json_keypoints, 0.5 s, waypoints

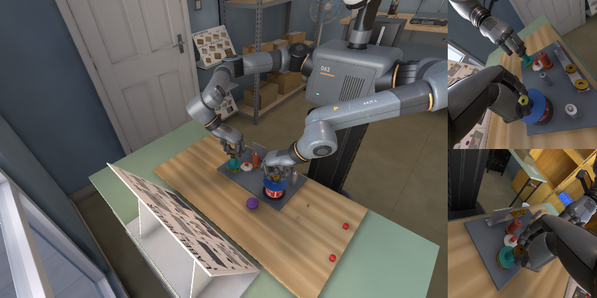R 572 -171 106, 0 0 -100, -48 88 0, 19, tips 17 28 123, 25 65 124, 6 63 124, -13 40 66. L 570 23 110, 0 0 -100, -28 96 0, 19, tips 17 -29 123, 25 -64 125, 6 -63 124, -13 -41 57. Base. Camera 1032 288 662, -52 -57 -64, -70 71 -6
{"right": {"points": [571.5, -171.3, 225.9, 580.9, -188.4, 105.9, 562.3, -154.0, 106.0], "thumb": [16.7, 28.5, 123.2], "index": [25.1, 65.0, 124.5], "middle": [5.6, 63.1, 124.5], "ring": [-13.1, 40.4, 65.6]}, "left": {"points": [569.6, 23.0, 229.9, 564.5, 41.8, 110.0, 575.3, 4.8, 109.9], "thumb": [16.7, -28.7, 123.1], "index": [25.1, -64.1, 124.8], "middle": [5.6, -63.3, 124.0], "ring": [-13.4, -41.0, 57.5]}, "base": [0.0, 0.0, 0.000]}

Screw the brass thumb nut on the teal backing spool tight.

{"right": {"points": [570.8, -171.6, 225.3, 570.4, -183.7, 105.4, 571.7, -161.0, 105.3], "thumb": [19.6, 51.7, 115.3], "index": [24.2, 52.1, 120.5], "middle": [5.6, 50.7, 119.0], "ring": [-13.2, 40.4, 60.1]}, "left": {"points": [570.3, 22.4, 229.7, 574.2, 34.6, 109.8, 567.2, 12.4, 109.6], "thumb": [18.3, -43.8, 118.6], "index": [24.1, -55.3, 122.2], "middle": [5.6, -58.2, 122.0], "ring": [-13.4, -42.0, 56.8]}}
